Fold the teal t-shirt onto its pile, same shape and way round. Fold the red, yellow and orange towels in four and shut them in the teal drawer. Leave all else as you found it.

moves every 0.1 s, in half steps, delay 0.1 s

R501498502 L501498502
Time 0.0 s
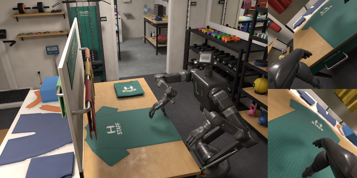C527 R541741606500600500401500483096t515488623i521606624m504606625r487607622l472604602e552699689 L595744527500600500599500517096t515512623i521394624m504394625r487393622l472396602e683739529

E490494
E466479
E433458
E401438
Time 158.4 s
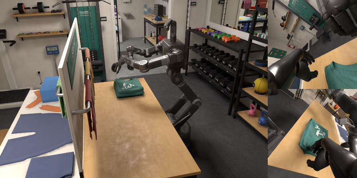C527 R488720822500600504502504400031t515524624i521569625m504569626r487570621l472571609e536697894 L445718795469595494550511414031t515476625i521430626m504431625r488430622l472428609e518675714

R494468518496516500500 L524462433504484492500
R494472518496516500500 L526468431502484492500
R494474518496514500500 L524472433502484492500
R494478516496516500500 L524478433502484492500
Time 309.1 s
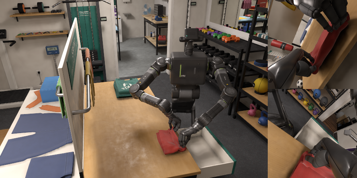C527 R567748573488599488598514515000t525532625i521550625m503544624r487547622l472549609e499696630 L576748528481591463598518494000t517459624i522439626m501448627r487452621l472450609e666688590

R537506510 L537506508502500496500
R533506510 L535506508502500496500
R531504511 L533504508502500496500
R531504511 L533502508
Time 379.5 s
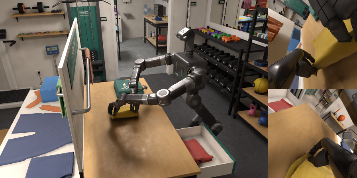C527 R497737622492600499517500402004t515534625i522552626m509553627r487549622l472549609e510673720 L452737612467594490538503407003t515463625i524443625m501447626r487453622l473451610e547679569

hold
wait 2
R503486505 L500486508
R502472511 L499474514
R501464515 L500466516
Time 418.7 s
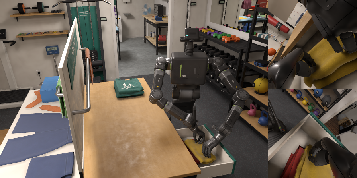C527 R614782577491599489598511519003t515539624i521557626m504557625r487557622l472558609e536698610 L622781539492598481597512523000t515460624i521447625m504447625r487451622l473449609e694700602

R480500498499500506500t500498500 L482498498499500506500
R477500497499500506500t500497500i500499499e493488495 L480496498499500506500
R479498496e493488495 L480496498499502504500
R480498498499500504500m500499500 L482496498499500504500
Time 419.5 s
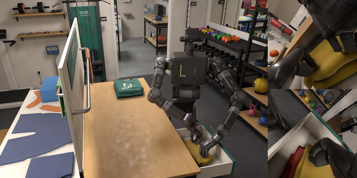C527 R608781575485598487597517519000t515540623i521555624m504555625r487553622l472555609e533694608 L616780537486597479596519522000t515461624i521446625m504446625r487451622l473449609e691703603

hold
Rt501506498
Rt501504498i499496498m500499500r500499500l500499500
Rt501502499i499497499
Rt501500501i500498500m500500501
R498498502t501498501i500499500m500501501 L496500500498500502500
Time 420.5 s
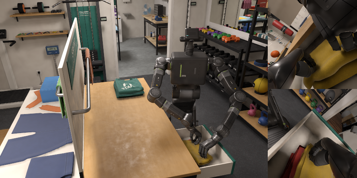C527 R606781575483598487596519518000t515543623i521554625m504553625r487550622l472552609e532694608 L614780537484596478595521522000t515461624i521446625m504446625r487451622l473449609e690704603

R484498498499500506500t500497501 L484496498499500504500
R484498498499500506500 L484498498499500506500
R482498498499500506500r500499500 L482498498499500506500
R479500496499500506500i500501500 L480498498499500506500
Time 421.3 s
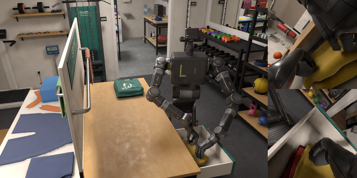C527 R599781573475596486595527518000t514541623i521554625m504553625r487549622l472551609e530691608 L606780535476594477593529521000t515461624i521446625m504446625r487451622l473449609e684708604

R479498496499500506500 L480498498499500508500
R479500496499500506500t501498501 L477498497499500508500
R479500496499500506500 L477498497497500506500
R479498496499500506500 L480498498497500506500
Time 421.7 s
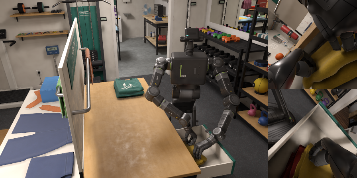C527 R595781572471594484593532518000t515541624i521554625m504553625r487549622l472551609e529690608 L602779534470592476591535521000t515461624i521446625m504446625r487451622l473449609e680711605

R479498496499500506500 L482498498497500506500
R482500498499500506500 L482498498499500506500
R484500498 L484498498499500506500
R484500498499500504500 L484498498499500506500
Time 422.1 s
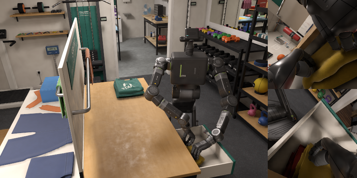C527 R591781571467593483592536517000t515540624i521554625m504553625r487549622l472551609e528689607 L598779533466591475590539520000t515461624i521446625m504446625r487451622l473449609e676713606

R486498498499500504500 L486500498499500506500
R488498499500500504500 L486498500
R490498499500500504500 L490498499499500504500
R492500499 L492498499
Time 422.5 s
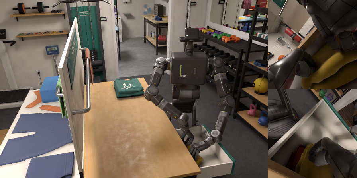C527 R588781571464592483591538517000t515540624i521554625m504553625r487549622l472551609e527688608 L595779533463589474588543520000t515461624i521446625m504446625r487451622l473449609e672714607

L496498500
hold
R498498502
hold
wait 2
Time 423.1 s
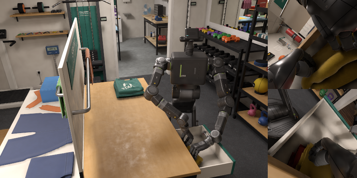C527 R587781571464592483590539517000t515540624i521554625m504553625r487549622l472551609e527688607 L594779532462589474588544520000t515461624i521446625m504446625r487451622l473449609e670714607

hold
L502498502
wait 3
R500486502e497486494 L500488500
R502472502 L500476500500500498500
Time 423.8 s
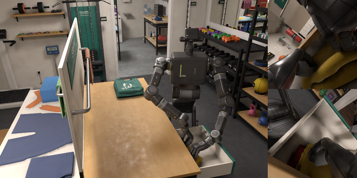C527 R587781571464592483590539517000t515540624i521554625m504553625r487549622l472551609e527688608 L594779533462589474588544520000t515461624i521446625m504446625r487451622l473449609e671714607

R504460501500500498500 L502464502500500496500t500502500i500498500m500498500r500493500l500495500
R504456503t500498500i500501500m500502500r500507500l500505500 L502460504e534476484
R504450503500500496500 L504458503501500496500l500494500e536468481
R506444503501500494500r500507500l500506500 L504454501501500494500l500496500
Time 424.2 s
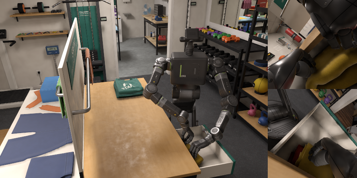C527 R587774571464592483591538517000t515539624i521554625m504554625r487550622l472551609e524683606 L595773532464589473588542520003t515462624i521445625m504445625r487446621l473446609e677711605

R507440505503500492500l501504500 L508452503501500492500r500499500
R509436507503500492500 L512450503503500490500
R509434509503500490500 L518446502503500490500
R507432511503500488500l500501500e474468505 L520444500503500490500
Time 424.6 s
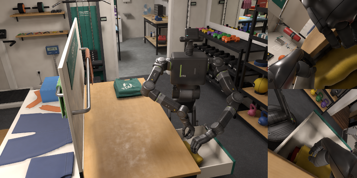C527 R589762571470594484593533518003t515538624i521555625m504555625r487557622l473558609e520678607 L597764533469592475591536521004t515462624i521444625m504444625r487444621l473442609e685703600

R504432514503502488500 L522444499504500487500
R500432514503506490500 L518442498504500487500e521430471
R494436517501514492500 L516442498503500488500
R492438517501520494500 L510442499503500488500
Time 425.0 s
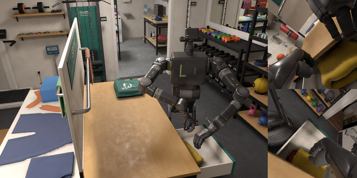C527 R590748574477596486595525517003t515538624i521555625m504555625r487557622l473558609e514672608 L601753532477594477593528522004t515462624i521444625m504444625r487444621l473442609e691689595

R486442518501524496500 L508440497503500490500
R482444520500524498500 L504442498503500492500
R476448521500522498500 L504446498503500492500
R475452523501520496500e465468524 L501446496501500492500e497454488
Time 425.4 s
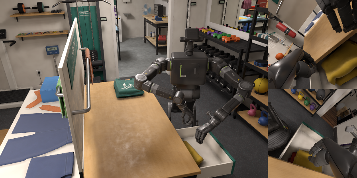C527 R588736577479597490598522501003t515538624i521555625m504555625r487557622l473559609e507666612 L603741531484596478595521522004t515462624i521444625m504444625r487444622l473442609e693678591

R472456522500520496500e467472526 L502448498501500492500
R472460522500520498500e465476528 L502450498501500494500
R472464522502518498500 L502458498501500494500
R472468522502514498500 L502460498501500494500
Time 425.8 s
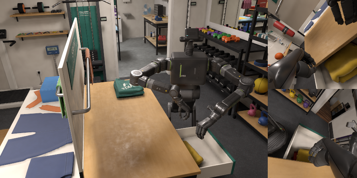C527 R582727582480598493597519487003t515538624i521555625m504555625r487557622l473559609e499660618 L604731530490597479596515523004t515462624i521444625m504444625r487444622l473442609e693669589

R474472519500514498500 L500464500501502494500
R480478515500512498500 L500470500501502496500
R489486509 L500482500
R497494504
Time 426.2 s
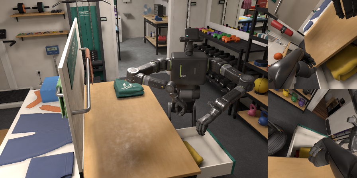C527 R577721586481598495596517477003t515538624i521555625m504555625r487557622l473559609e493657624 L604724530493598481597511522004t515462624i521444625m504444625r487444621l473442609e692664588

hold
hold
hold
hold
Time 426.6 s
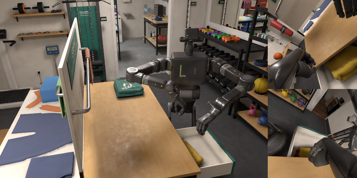C527 R576721586481598495596517476003t515538624i521555625m504555625r487557622l473559609e492657624 L604723530494598481597511522004t515462624i521444625m504444625r487444622l473442609e692664588

hold
R502498504 L500498504
hold
hold
L502496502
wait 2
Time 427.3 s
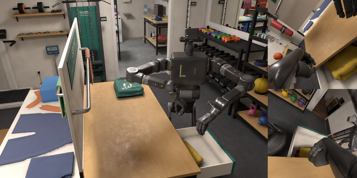C527 R576721586481598495596517476003t515538624i521555625m504555625r487557622l473559609e492657624 L604723530494598481597511522004t515462624i521444625m504444625r487444622l473442609e692664588

B500500498
B499499493
B499497485
B498496476
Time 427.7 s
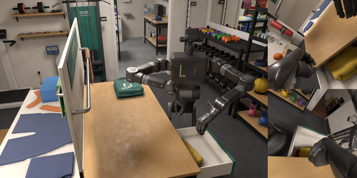C527 R576721586481598496595517475003t515538624i521555625m504555625r487557622l473559609e492657625 L603723530493598481597511521004t515462624i521444625m504444625r487444622l473442609e691664588

B497495468
B497494461
B497493455
B496492447
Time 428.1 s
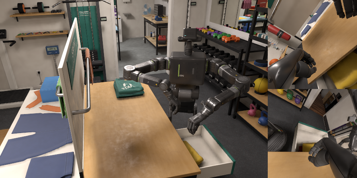C527 R565721591481598497593517467003t515538624i521555625m504555625r487557622l473559609e486657638 L588723533492598482599511512004t515462624i521444625m504444625r487444622l473442609e681664582

B495491441
B494490436
B494489431
B494488427
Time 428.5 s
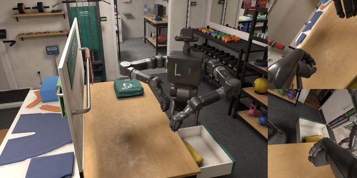C527 R547721603480598501585517451003t515538624i521555625m504555625r487557622l473559609e477657663 L559723541488598483599511494004t515462624i521444625m504444625r487444622l473442609e659664574

B494488423
B493488421
B493488419
B493487419
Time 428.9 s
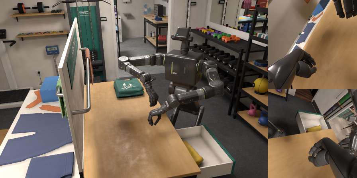C527 R527721623481598505572517432003t515538624i521555625m504555625r487557622l473559609e473657698 L524723561485598487595511471004t515462624i521444625m504444625r487444622l473442609e629664569

B493487420
B493487419
B493488421
B493489424
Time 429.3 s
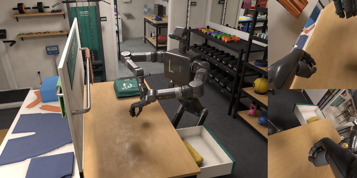C527 R512721650483598510552517417003t515538624i521555625m504555625r487557622l473559609e478657735 L493723590482598491585511449004t515462624i521444625m504444625r487444622l473442609e597664571

B494489428
B494489431
B494490436
B495491440
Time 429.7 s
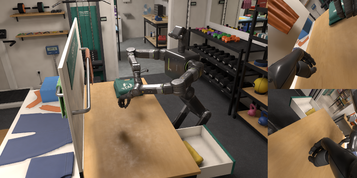C527 R504721676486598513533517407003t515538624i521555625m504555625r487557622l473559609e490657767 L473723621480598495572511431004t515462624i521444625m504444625r487444621l473442609e570664580

B496492446
B496493454
B497494461
B498495468
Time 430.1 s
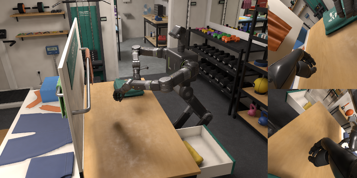C527 R502721696488598515516517403003t515538624i521555625m504555625r487557622l473559609e504657788 L462723648480598498559511420004t515462624i521444625m504444625r487444622l473442609e551664591

B498496475
B498497484
B499498492
hold
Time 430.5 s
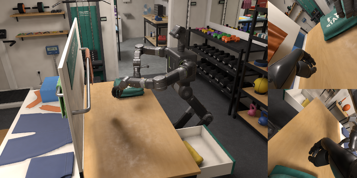C527 R503721705489598516509517402003t515538624i521555625m504555625r487557622l473559609e511657797 L458723661480598500552511416004t515462624i521444625m504444625r487444622l473442609e543664597

hold
hold
E500490
E500468
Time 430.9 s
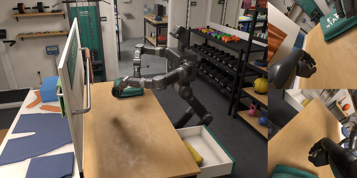C527 R503721706490598516508517402003t515538624i521555625m504555625r487557622l473559609e512657798 L458723661480598500552511415004t515462624i521444625m504444625r487444621l473442609e542664597

E500444
E500434
E500446
hold
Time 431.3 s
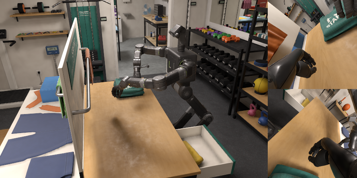C527 R503721706489598516508517402003t515538624i521555625m504555625r487557622l473559609e512657798 L458723661480598500552511415004t515462624i521444625m504444625r487444622l473442609e542664597

hold
hold
hold
hold
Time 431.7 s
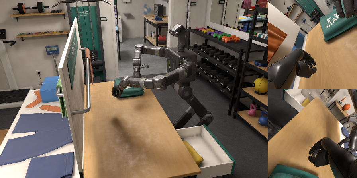C527 R503721706489598516508517402003t515538624i521555625m504555625r487557622l473559609e512657798 L458723661480598500552511415004t515462624i521444625m504444625r487444621l473442609e542664597

hold
R502496500t500499500i500502500m500502500r500501500l500501500 L502496500t500502500i500498500m500498500r500498500l500498500
R495488505496506501500t500493500i500507500m500507500r500507500l500507500 L502484498502496500500t500507500i500493500m500492500r500492500l500493500
R490478508491512502500t500488500i500513500m500513500r500512500l499511500 L503470496504490503500t500513500i500488500m500487500r500490500l500488500
R485472511487514501500t500484500i500516500m500515500r501511500l499514500 L505460497505486503500t500516500i500484500m500485500r500486500l501488501
R483468513487516501500t500482500i500518500m500517500r501512500l500515500 L505456497505486503500t500518500i500482500m500483500r500484500l500484501
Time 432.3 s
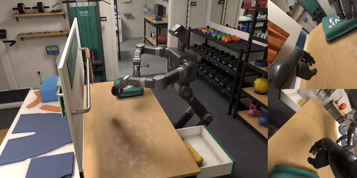C527 R501718707490599513503513401020t515530624i521564625m504565625r487565622l472567609e513657800 L458719661479598501556513418021t515471624i521435625m504435625r487435621l473433609e543662596

R479464514485518501500t500486500i500513500m500513500r500512500l501511500 L503454496505484503500m500487500r500486500l500486500
R477462514485518501500r500511500l501508500 L501450496505484503500
R472458515484520501500l500505500 L501446496507482504500e508464491
R470456516483522503500r500503500l500503500 L501444496507480504500e508462493
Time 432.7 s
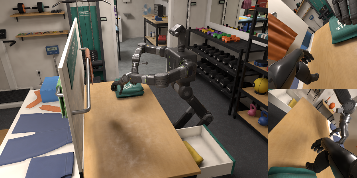C527 R496711709490599504490503401051t515514624i521580625m504580625r488579622l473581609e518656807 L458710660476597502564517426051t515486624i521420625m504420625r487420621l473417610e545657593

R468452516481524502500 L501440496507480504500e512464490
R466450515481524502500 L500438498507480504500e509468494
R462448517481526502500 L499436496509478506500e509470494
R460444516479526502500 L496432497509476506500e511468494
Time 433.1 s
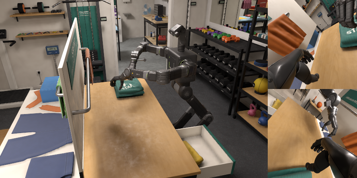C527 R488701712489599492473489404052t515513624i521580625m504580625r488580622l472583609e523655813 L458697660473596504574523437052t515487624i521420625m504419625r487420621l473417609e547649592

R456440515479528504500 L498430498509476504500
R454438513479528504500 L496428497509476504500
R452436514477528503500 L496428497509476508500
R450434512477528503500 L494428499506478509500
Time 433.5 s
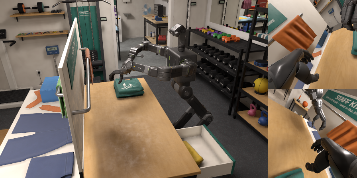C527 R478688715484597479455474415052t515513624i521580625m504580625r488580622l472583609e527654817 L457683659469595505583530453052t515487624i521420625m504419625r487420621l473417609e549643591

R449432510483528505500 L492426500506478509500e500468510
R445430509488528508500 L487424501504480509500e497466516
R443428507492526511500e487476485 L482426500504480511500e494468519
R441426506494526509500e482474480 L477426503504480511500
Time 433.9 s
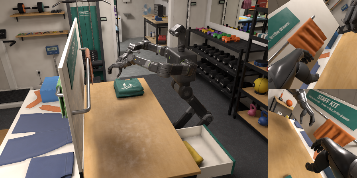C527 R466674717475593472440463429052t515513624i521580625m504580625r488580622l472583609e528652817 L454668659462592503587537468052t515487624i521420625m504419625r487420621l473417609e549637593

R440424504496524509500e479472475 L473424502504480511500
R436426503496524511500 L471426504504480511500
R434426503494526511500 L469430504504480511500
R436424501494524509500 L466430505504482511500
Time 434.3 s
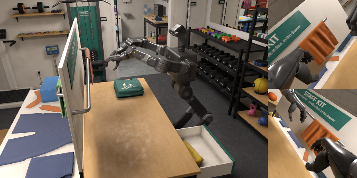C527 R452659718464590474431456442052t515513624i521580625m504580625r488580622l472583609e524646813 L447653660455589500588545482052t515487624i521420625m504419625r487420621l473417609e547631598

R436424501496524509500 L464432507504482511500
R435426499496522509500 L462436506504482511500
R435428497494522509500e476468456 L462436506504482511500
R437430497494522509500 L462438506504484509500
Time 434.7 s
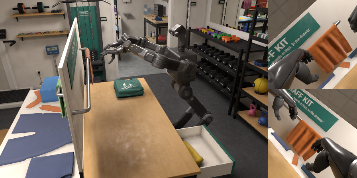C527 R437644719455586477425450456052t515513624i521580625m504580625r488580622l472583609e518641804 L438639661448586496586551495052t515487624i521420625m504419625r487420621l473417609e542626608

R439432497496520509500 L462442506504484509500e481476559
R442434496496520509500 L462444506502484509500
R444438496496518509500 L464448507502486509500
R446442495496516507500 L466452507502486509500
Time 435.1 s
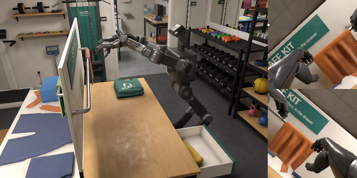C527 R423630718447583481423444470052t515513624i521580625m504580625r488581622l472583609e513634794 L429627663445583492583556506052t515487624i521420625m504419625r487420621l473417609e538621620

R450446494496516507500 L468454506502488509500
R454448494498516508500 L471458504502488509500
R460452496498514508500 L473462502503490507500
R466460495499510506500 L479468504501492506500
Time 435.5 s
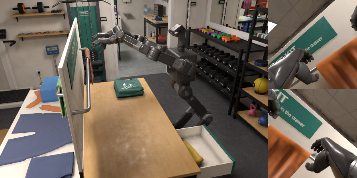C527 R412619718442580485422440479052t515513624i521580625m504580625r488581622l472583609e510629782 L421618664441580488579560514052t515487624i521420625m504419625r487420621l473417609e535620633

R480474496499506504500 L487480501501494504500
R495488497
hold
hold
